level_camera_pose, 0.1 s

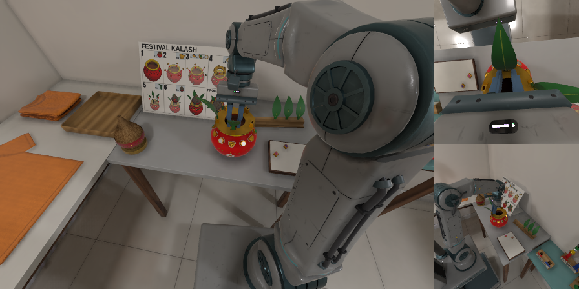R 53 376 401, -5 96 -27, -99 0 17, 19. Base. Camera 557, 0 77 64, 100 0 0
R513594350495596473401500517019 B500500500

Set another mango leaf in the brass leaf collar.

R515589353495596474402501521019
